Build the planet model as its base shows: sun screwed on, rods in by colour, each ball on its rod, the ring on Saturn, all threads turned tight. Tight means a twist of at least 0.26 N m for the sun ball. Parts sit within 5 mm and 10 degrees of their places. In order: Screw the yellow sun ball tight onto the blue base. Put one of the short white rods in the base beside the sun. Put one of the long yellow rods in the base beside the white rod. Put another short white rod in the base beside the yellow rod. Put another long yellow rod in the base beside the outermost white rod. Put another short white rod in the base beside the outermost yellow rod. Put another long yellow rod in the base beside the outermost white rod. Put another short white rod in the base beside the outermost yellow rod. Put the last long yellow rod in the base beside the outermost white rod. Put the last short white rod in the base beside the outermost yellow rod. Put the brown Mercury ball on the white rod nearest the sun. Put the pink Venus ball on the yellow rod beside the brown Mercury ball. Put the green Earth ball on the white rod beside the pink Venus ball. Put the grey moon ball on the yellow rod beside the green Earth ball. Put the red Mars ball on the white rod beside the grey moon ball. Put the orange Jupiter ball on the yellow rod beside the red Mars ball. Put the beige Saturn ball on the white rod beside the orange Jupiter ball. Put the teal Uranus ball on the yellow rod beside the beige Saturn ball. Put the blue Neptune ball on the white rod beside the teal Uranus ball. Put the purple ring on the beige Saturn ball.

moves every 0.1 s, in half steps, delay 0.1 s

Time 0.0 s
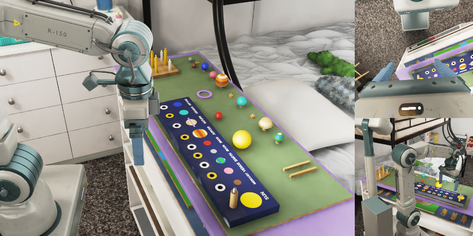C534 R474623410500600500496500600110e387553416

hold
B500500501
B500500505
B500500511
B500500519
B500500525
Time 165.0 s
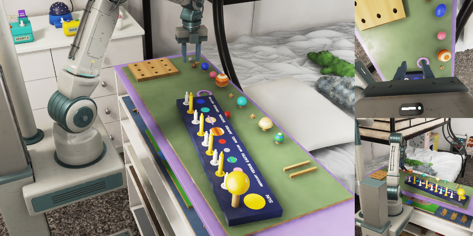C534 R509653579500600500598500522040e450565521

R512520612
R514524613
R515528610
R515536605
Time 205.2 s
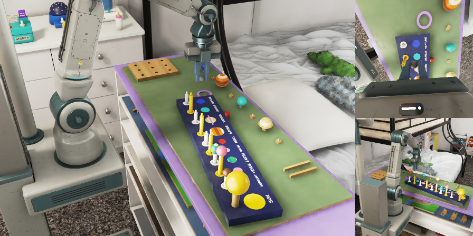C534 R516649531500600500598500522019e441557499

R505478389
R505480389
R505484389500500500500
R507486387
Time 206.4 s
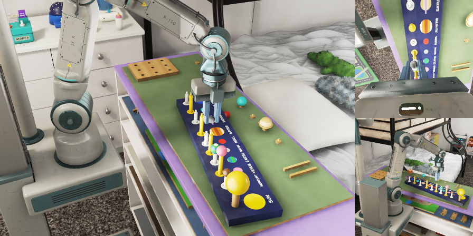C534 R518648470499600500598501522019e440555487

hold
hold
hold
hold
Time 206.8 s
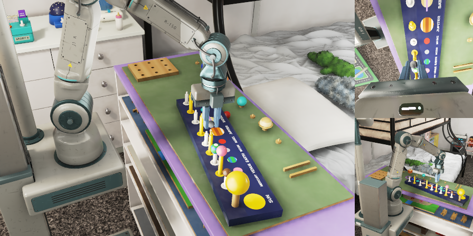C534 R518652470500600500598500522019e441556487

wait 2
R502508499
R503516498
R504522499
R503522501
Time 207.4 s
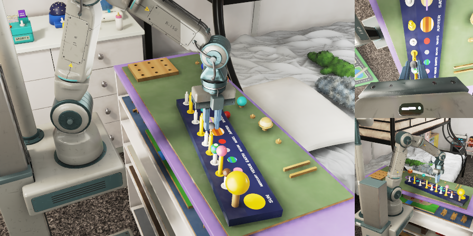C534 R519654469500600500598500522019e442556487

R500518500
R500514500
R500508500
hold
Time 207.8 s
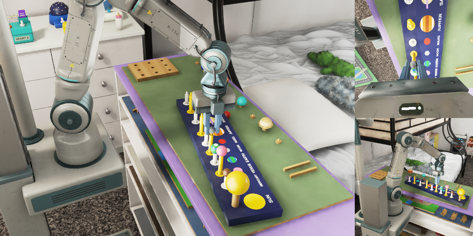C534 R519657469500600500598500522019e444557487

hold
R498512501
R498522501
R500526500
R500526500
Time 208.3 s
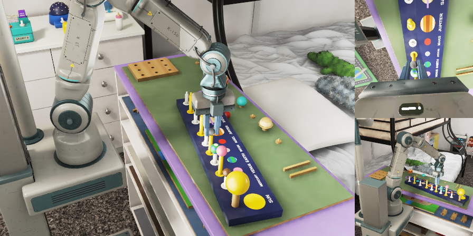C534 R519659470500600500598500522019e445557488

R500524500
hold
hold
R500512500
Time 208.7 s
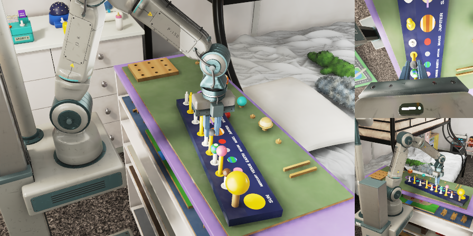C534 R519659469500600500598500522019e446557488

R498502501
R498500501
R497500499500500500518
hold
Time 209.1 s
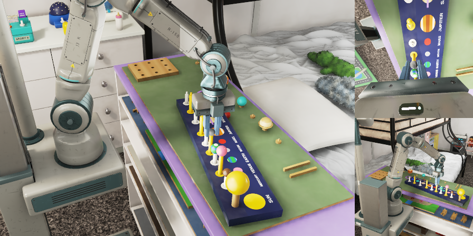C534 R519659470500600500598500522019e445557488

hold
hold
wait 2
R501490502500498500500
R502478503500494500500
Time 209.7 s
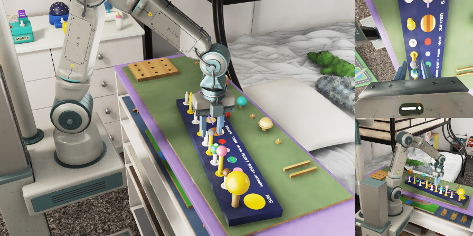C534 R519659469500600500598500522037e445557488

R505464511500482500500
R508456523500470500500
R514462539500462500500
R517474551500460500500
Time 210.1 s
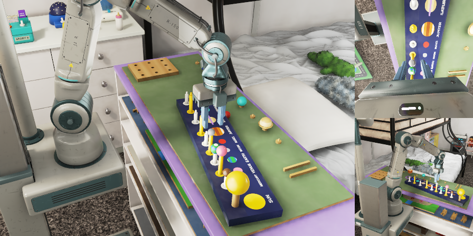C534 R520651473500600500593500536037e442556488

R519490557500460500500
R520498559500462500500
R520502559500462500500
R521504558502462499500
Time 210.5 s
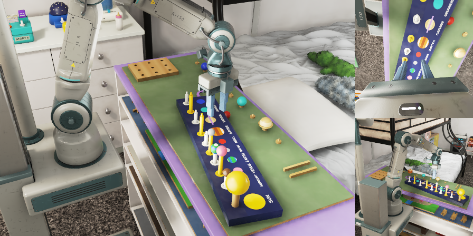C534 R523649483500600500581500558037e443556490

R520508559502462499500
R520512559500462500505
R520514559500462500500
R521514558500462500500
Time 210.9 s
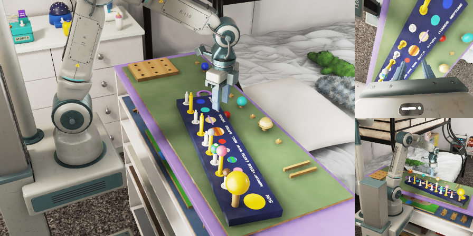C534 R528651497500600500559500581042e447558492

R520514556502462499500
R519516557502460499500
R519520557500460500500
R520522556500462500500
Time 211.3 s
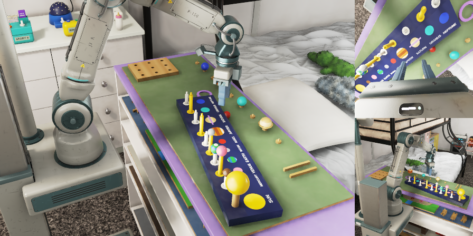C534 R533654509500600500534500594042e453560495

R519526554500462500500
R517528551500462500500
R515534548500462500500
R515538545502462499500e535520506
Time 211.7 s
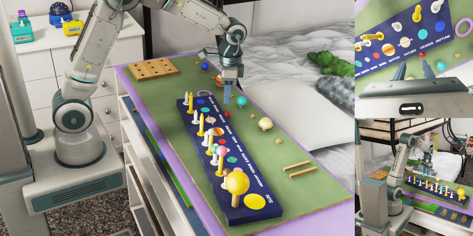C534 R536659519500600499511501599042e459563499

R513546534502462499500
R510550522502464499500
R504544514500476500500
R501532504500488500500
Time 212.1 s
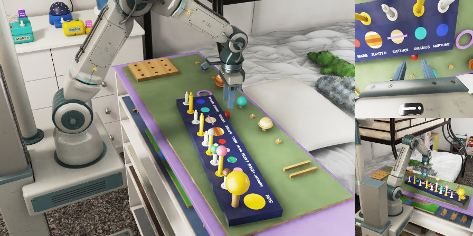C534 R539670527500600500481500598042e466567501

R498516501
hold
hold
hold
hold
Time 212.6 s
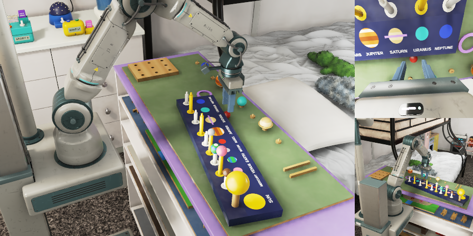C534 R539673527500600500478500598042e468569501

R499508498
R499518498
R499534498
R500542500
R500538500
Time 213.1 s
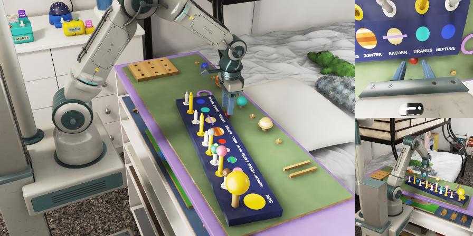C534 R539676527500600500478500598042e470570501

R500526500
R500512500
hold
hold
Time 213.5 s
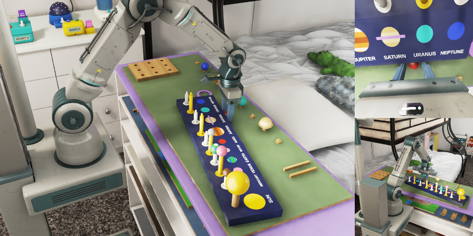C534 R539682527500600500478500598042e472572502

R499500498500500500460
R499500498500500500460
R500500500500500500464
hold
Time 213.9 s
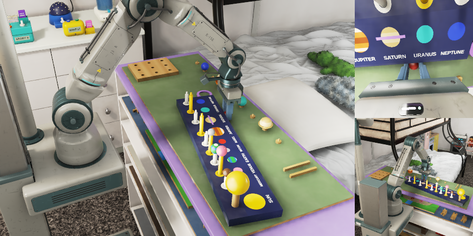C534 R539682527500600500478500598025e472572502

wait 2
R500490500500504500500
R499478498500510500500
R497460495500522500500
R495448489500532500500
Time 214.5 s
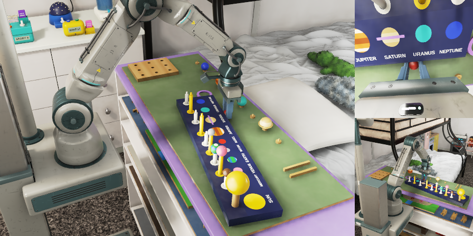C534 R539680527500600500481500598024e471571502

R492444484500536500500
R489448476500538500500
R485452469498538501500
R484456465498538501500
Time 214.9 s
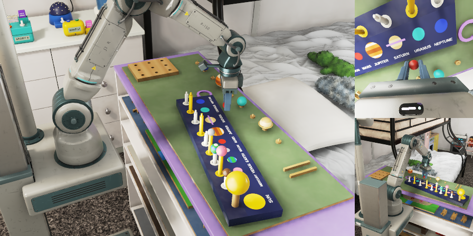C534 R537669523500600500506500600024e464567501

R482460462500538500500
R481464457500538500500
R479468454501538502500
R478470452501538502500
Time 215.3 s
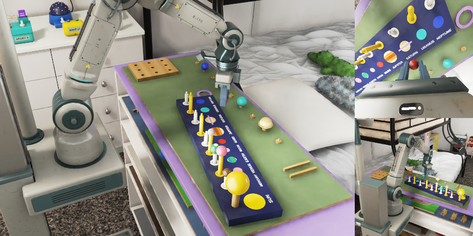C534 R534662517500600500530500595024e457562498

R478474452500538500500
R477476451498538501500
R477478451498538501500
R477480448498538501500
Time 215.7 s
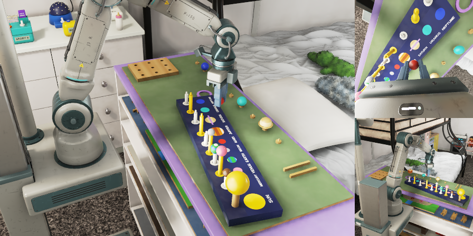C534 R528655506500600500558500582024e450559495

R476482449500538500500
R476484449500538500500
R476488446500538500500
R475492447498536501500
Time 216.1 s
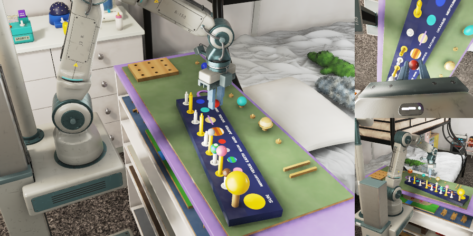C534 R524652496500600500576500565024e444557492

R475500447498538501500
R477510451498538501500
R481526457500538500500
R487540470500534500500
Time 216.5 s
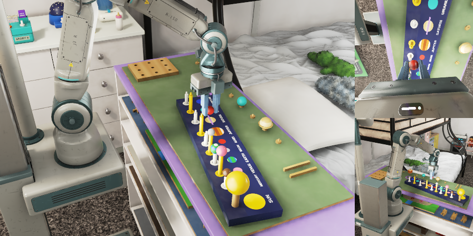C534 R519651485500600500591500542024e439555490

R493540486500524500500
R498530497500512500500
R500514500
hold
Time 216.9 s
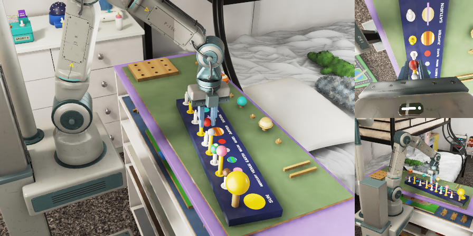C534 R517659480500600500598500522024e442556489

R500500500
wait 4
R500508500
R500516500
R500522500
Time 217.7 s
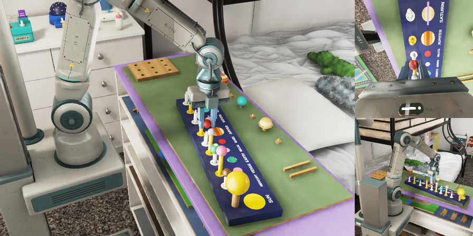C534 R516660480500600500598500522024e442556489

R500522500
R498518501
R500514500
R500508500
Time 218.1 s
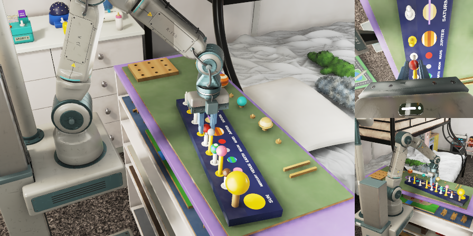C534 R516664480500600500598500522024e444557490

hold
hold
R500508500
R500512500
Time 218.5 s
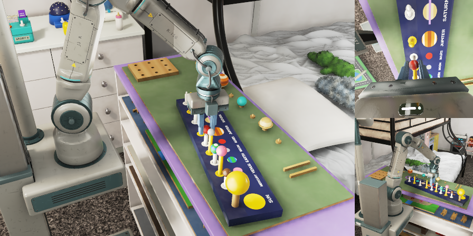C534 R517665480500600500598500522024e445557490

R500514500
R500514500
hold
hold
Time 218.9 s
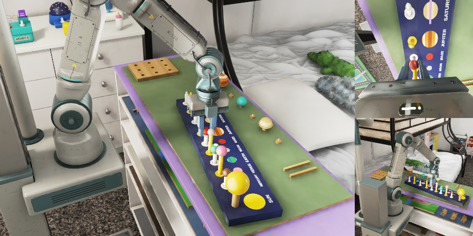C534 R517667480500600500598500522024e446557490

R500504500
R500502500
R500500500
R500500500500500500518
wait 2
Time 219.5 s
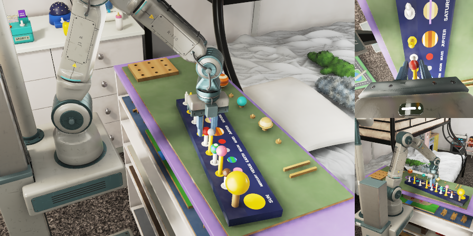C534 R516667480500600500598500522043e446557490

R500500500
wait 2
R500488500
R501474502
R504450514
R507436532
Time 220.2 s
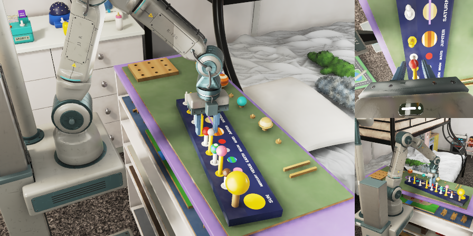C534 R517664480500600500598500522042e444557490

R514434561
R520446588
R523462604
R525476610
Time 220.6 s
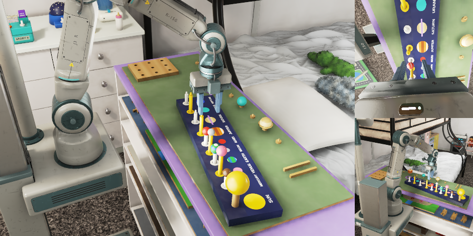C534 R519653489500600500598500522042e440556491

R524488613
R526496615500500500526
R524500613
R524502613
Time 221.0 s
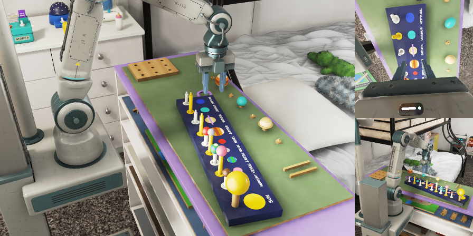C534 R525648515500600500598500522048e445557498

R526504612
R527504614
R526506612
R524506613
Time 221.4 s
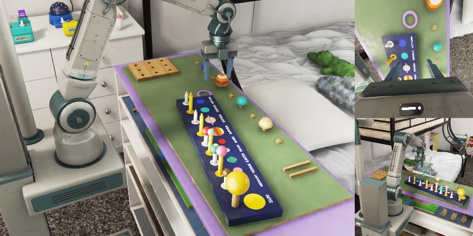C534 R529648536500600500598500522068e453562507

R524510613
R526514612
R524524609
R523534604
